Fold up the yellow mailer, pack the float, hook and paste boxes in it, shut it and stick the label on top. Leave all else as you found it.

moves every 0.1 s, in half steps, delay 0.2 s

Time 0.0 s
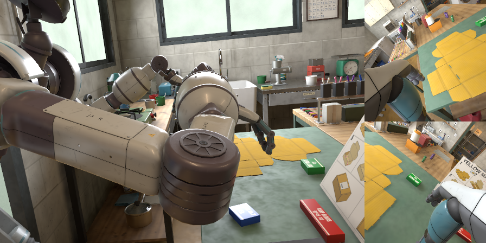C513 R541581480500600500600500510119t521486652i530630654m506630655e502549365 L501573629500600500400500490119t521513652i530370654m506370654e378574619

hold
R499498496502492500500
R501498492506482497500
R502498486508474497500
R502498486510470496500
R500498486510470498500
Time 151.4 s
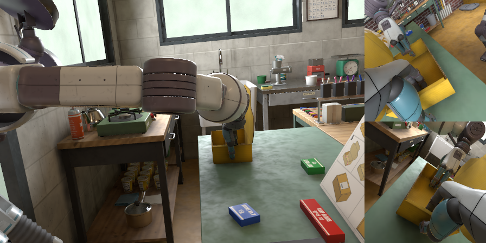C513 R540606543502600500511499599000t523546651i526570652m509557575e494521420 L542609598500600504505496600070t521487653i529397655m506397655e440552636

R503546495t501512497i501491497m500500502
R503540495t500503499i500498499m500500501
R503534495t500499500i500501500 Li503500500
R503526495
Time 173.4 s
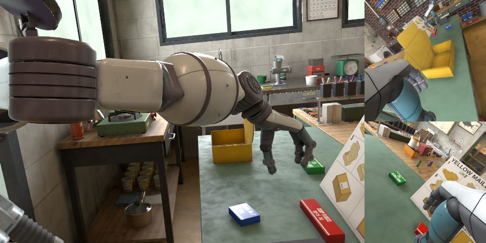C513 R567584447509600502597491522066t522515653i530601655m506602654e455509361 L533579646504600492449509586060t522482653i530402655m506402654e412541662

R553526418500530502500e509506507
R533514452500518502500e507496507 L500500500500500500500
R510502486e505498503
hold
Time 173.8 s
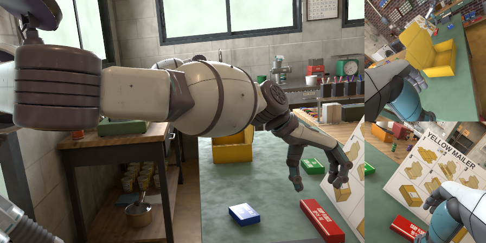C513 R577590430506600501600494502066t522515653i530601655m506602654e456510362 L533579645504600492449508586060t522482653i530402655m506402654e412541662

hold
R504494501500500498500
hold
hold
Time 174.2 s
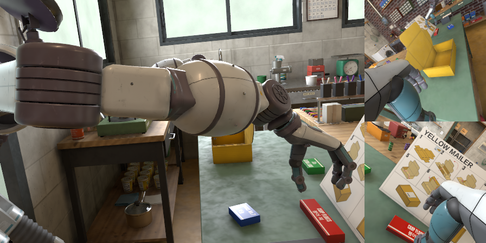C513 R577588430507600501600493502066t522515653i530601655m506602654e456510363 L533578646504600492449509586060t522482653i530402655m506402654e412542662

hold
R498500500 L498500500
R496498501 L494498501
R496496499 L494498499
L496498501
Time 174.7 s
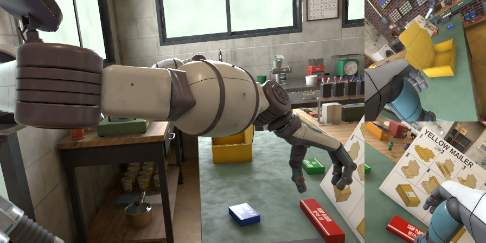C513 R577589430507600500600493502066t522515653i530601655m506602654e456510363 L533579646504600492449509586060t522482653i530402655m506402654e412542662

L498500500
hold
hold
R500536498500502500500t500502500i500498500m500498500
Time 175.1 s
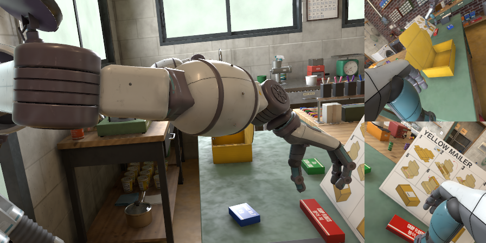C513 R576588430507600500600493502066t522515653i530601655m506602654e456510362 L532578646504600492449509586060t522482653i530402655m506402654e411542662

R497570496t500504500m500499500
R499580496t500501500i500499500m500499500
R502566498t500503500i500496500m500496500e510518509
R500558500t500501500i500499500m500499500e510510509
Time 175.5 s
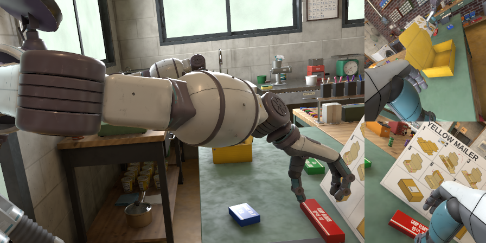C513 R576600429507600500600493501062t522517653i530600655m506600655e457514363 L532578646504600492449509586060t522482653i530402655m506402654e411542663

R498550500t500506500i500497500m500498500
R498532500t499502500i500498500m500497500
R500508500t500501500m500499500
Rt500505500i500496500m500497500
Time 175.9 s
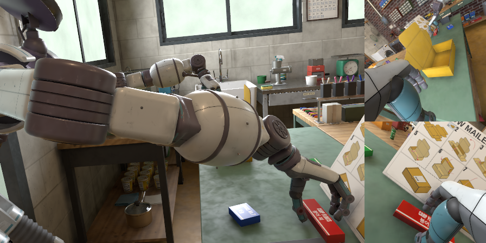C513 R576609429507600500600493501056t522521653i530596655m506597655e459517365 L532578646504600492449509586060t522482653i530402655m506402654e411541662

Rt500502500i500497500m500497500
Rt500504500i500495500m500495500
Rt500504500i500495500m500495500
Ri500495500m500495500
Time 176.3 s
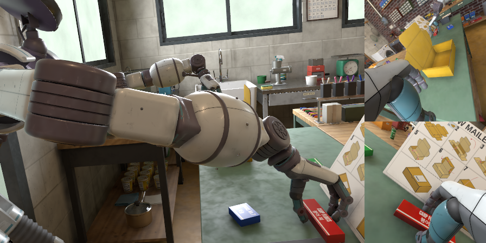C513 R576609429507600500600493501051t522522653i530593655m506594654e459517365 L532578646504600492449509586060t522482653i530402655m506402654e411541662

Rt500504500i500495500m500495500
Rt500505500i500495500m500495500
Rt500505500i500495500m500495500
Rt500505500i500495500m500495500
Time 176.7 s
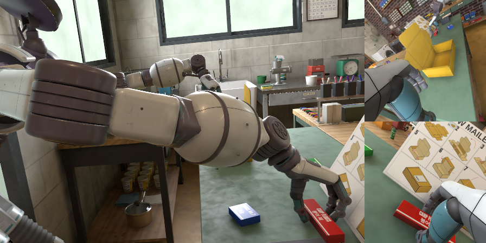C513 R576609429507600500600493501042t522525653i530587655m506587655e459517365 L532578646504600492449509586060t522482653i530402655m506402654e411541662

Rt500501500i501500500m500495500
Rt500505499i500498499m500500499
Rt500508498i500496499m500500499
Rt501512498i500494499m500498499
hold
Ri500493498m500496499
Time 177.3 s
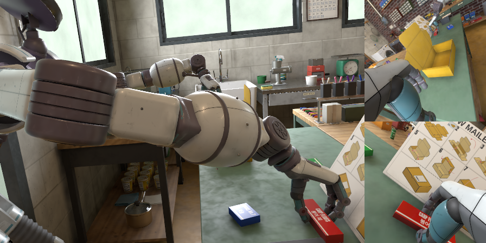C513 R576609429507600500600493501037t521527653i530584654m506584654e459517365 L532578646504600492449509586060t522482653i530402655m506402654e411541662

hold
hold
R502458500
R500416500
R496398511e486466488
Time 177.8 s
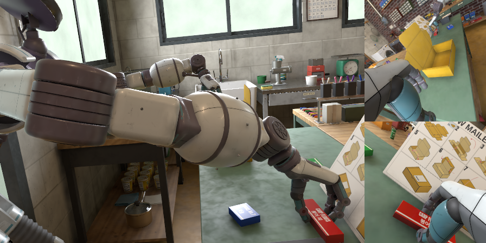C513 R576609429507600500600493501035t521528653i530583654m506584654e458516364 L532578646504600492449509586060t522482653i530402655m506402654e411541662

R486416525e493470495
R478442550498502500500e505478505
R470470574e519486517
R462490591498502500500e529492526
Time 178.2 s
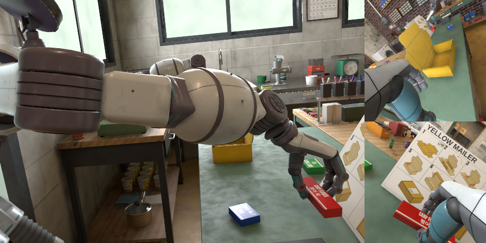C513 R574590433508600500600492500035t521528653i530583654m506584654e456510363 L532578646504600492449509586060t522482653i530402655m506402654e411541662

R457494598498502500500e533494531
R456492601498502500500e536496535
R455494599498502500500e539496538
R457494598498502500500e542490544
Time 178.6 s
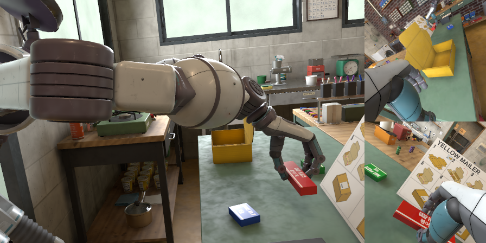C513 R567587449508600499600492499035t521528653i530583654m506584654e461509367 L532578646504600492449509586060t522482653i530402655m506402654e411542663

R457496598498502500500e545494549
R457494598498502500500e545492553
R455498597498502500500e546492557
R457492598498502500500e547490563 L500498500
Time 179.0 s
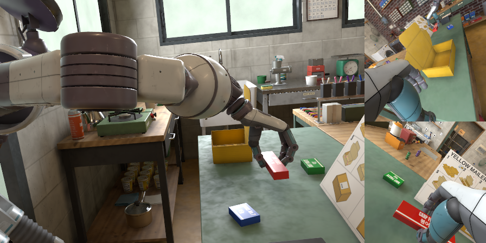C513 R558586471508600498600492497035t521528653i530583654m506584654e469507375 L532578646504600492449509586060t522482653i530402655m506402654e411541662

R455496599498502500500e548496567
R457494598498502500500e546490571
R457496598498502500500e545492578
R462490600498502500500e544492584 Le500500500
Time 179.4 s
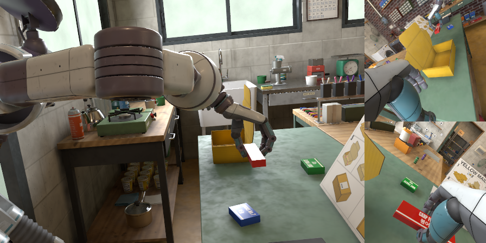C513 R547585494508600496600491495035t521528653i530583654m506584654e481506392 L532578646504600492449509586060t522482653i530402655m506402654e411542662

R461496598498502500500e543494588
R470500598e539498591
R483490604502502500500e536496595
R491498605e533502600
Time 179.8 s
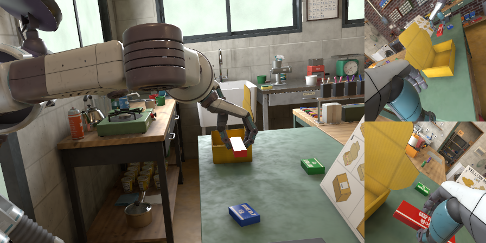C513 R539584515508599495599491494035t521528653i530583654m506584654e490504411 L532579646504600492449509586060t522482653i530402655m506402654e411541662

R499502604502500502500e528506599
R507492606e524506593
R505502605502500502500e520512594
R507494606504500499500e514506597
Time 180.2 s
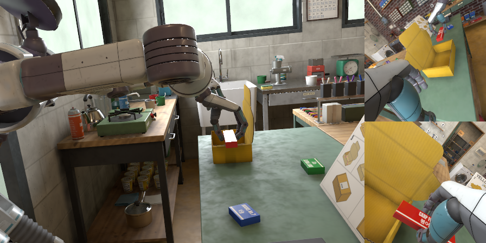C513 R538583537508600496599492493035t521528653i530583654m506584654e497506432 L532578646504600492449509586060t522482653i530402655m506402654e411542662

R507496604504500499500e509508594
R504504601504500499500e505510594
R505510592504500499500e502512587
R505532566
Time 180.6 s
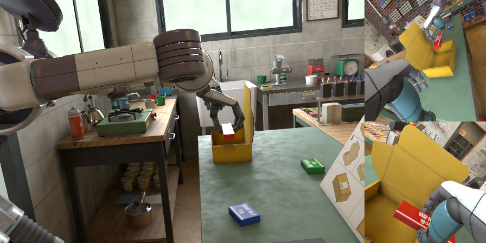C513 R539582560507600498599493492035t521528653i530583654m506584654e499507453 L532578646504600492449509586060t522482653i530402655m506402654e411541662

R504556536
R504572512e500544514
R500580500e500542510
R500570498502500500500e499536506
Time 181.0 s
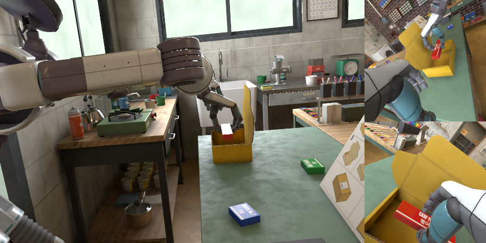C513 R540589572507600499599493492035t521528653i530583654m506584654e499512462 L532579646504600492449509586060t522482653i530402655m506402654e411542662

R498556500e499532504
R498548500e499528504
R500540500t501508499i499496499m500498499
R502522500t500503500i500499500m500499500
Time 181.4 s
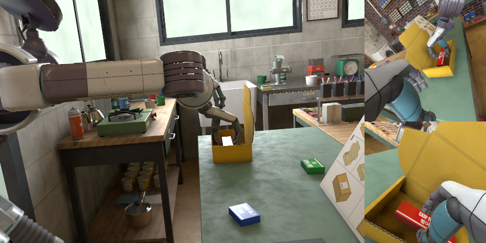C513 R540604572507600499599493492035t521528653i530583654m506584654e499520464 L532578646504600492449509586060t522482653i530402655m506402654e411541662

Rt500499500i501500500m500501500
Ri501500500
Rt500499500i500501500m500501500
Rt500499500m500501500
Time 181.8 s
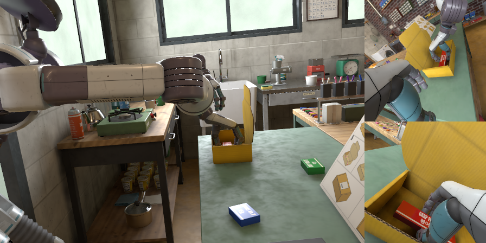C513 R540609573507600500599493492037t521527653i530584655m506584655e498523465 L532578646504600492449509586060t522482653i530402655m506402654e411541662

Rt500496500i500503500m500503500
Rt500493500i500508500m500507500
Ri500507500
Rt500494500
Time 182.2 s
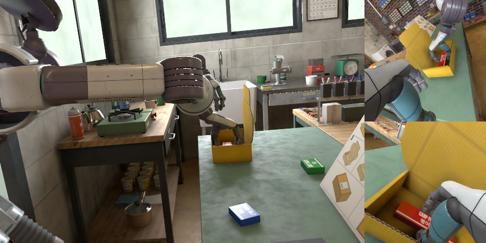C513 R540609573507600500599493492041t521525653i530587655m506587655e498523465 L532578646504600492449509586060t522482653i530402655m506402654e411541662

Rt500495500
Rt500495500
hold
hold
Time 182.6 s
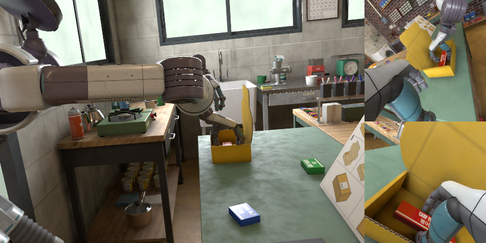C513 R540609572507600500599493492051t521521653i530593655m506593655e498523465 L532578646504600492449509586060t522482653i530402655m506402654e411541662

hold
Rt500499501
hold
R498494498t500500501
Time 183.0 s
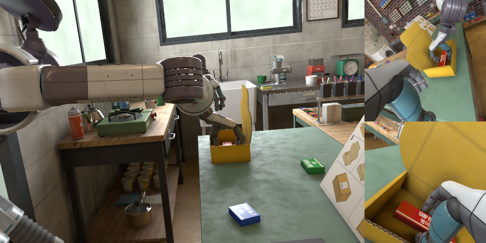C513 R540609572507600500599493492053t521519653i530593655m506593655e498523465 L532578646504600492449509586060t522482653i530402655m506402654e411541662

R500464498
R500428500t500502500e503458491
R500406500t500504500e502444489
R499410492t500500499i499503500m500504500e501446482
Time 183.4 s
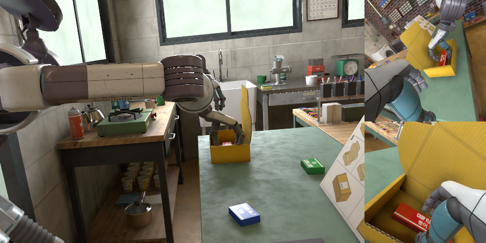C513 R540601572507600500599493492053t521520654i530593655m506593655e499519463 L532578646504600492449509586060t522482653i530402655m506402654e411542662

R499430468500498500500t500495499i499507500m500507500e501460457
R496456440500494502500t500491500i500510500m500510500e501472431
R494482414500494502500t500490500i500511500m500510500e497480411
R494498400500492502500t500491500i500509500m500509500e493488396
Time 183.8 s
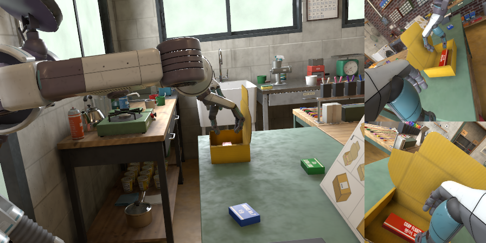C513 R539586566507600500600493494063t521516653i530600655m505600655e499510455 L532578646504600492449509586060t522482653i530402655m506402654e411542663

R493502394498492502500m500507500e488492390
R491506394498492502500m500505500e483500387
R491502398501492504500e477498388
R491504396499492504500m501500500e472498391
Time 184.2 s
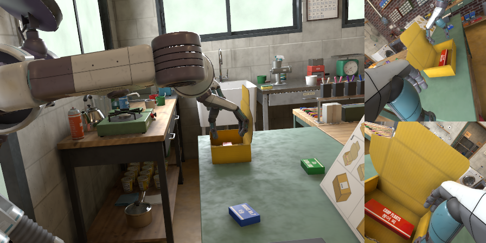C513 R538586547507600500600493499080t521508653i530608655m505609655e498508438 L532578645504600492449509586060t522482653i530402655m506402654e411542662

R493502396498492502500m500499500e466494394
R493502394500492502500e461496397
R491504394501492504500m500499500e454500396
R491502396499492504500e448498395
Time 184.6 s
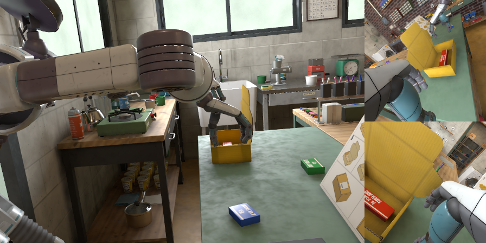C513 R536586525505600500600495506081t521507653i530608655m506610655e492507414 L532578646504600492449509586060t522482653i530402655m506402654e411542663

R493500396498492502500e443498400
R491506396500494502500e440504405
R491506396500494502500e434506406
R493504396498492502500e428506407
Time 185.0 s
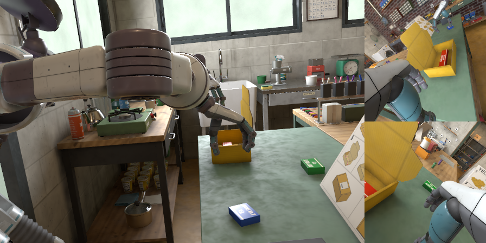C513 R534587502504600500599496511081t521507653i530608655m506609655e481507392 L532578646504600492449509586060t522482653i530402655m506402654e411541662

R495496397500492502500e423504411
R491506394501492504500e420510418
R491502396500492502500e416508423
R491502396500492502500e416510431
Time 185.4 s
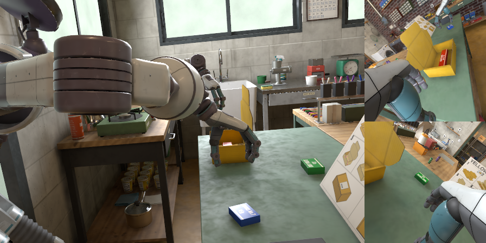C513 R532588477502600501598498518081t521507653i530608655m506609655e461509367 L532578646504600492449509586060t522482653i530402655m506402654e411541662

R491504396498492502500e414512435
R493502396500492502500e413510441
R493502396500492502500
R493502408500494502500
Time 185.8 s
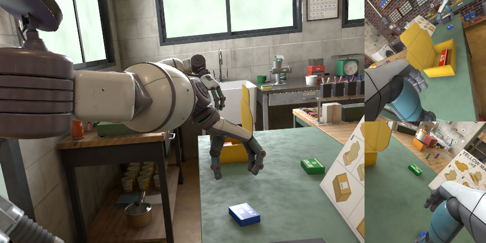C513 R530588455501600500597499524081t521507653i530608655m506609655e443511353 L532578646504600492449509586060t522482653i530402655m506402654e411542662

R497500448
hold
hold
hold
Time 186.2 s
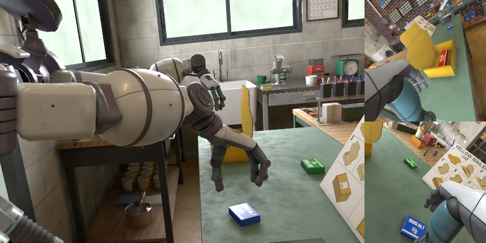C513 R529588442500600501596499527081t521507653i530608655m506609655e432513347 L532578645504600492449509586060t522482653i530402655m506402654e411542662

hold
R498500498
hold
R500500498
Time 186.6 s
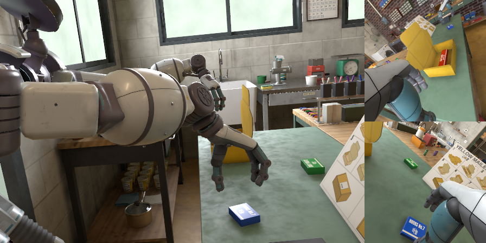C513 R529588443500600500596500527081t521507653i530608655m506609655e432513347 L532578646504600492449509586060t522482653i530402655m506402654e411542662

hold
hold
hold
R507534503500498500500t500501500m500499500
R511568504t500504500i500497500m500496500
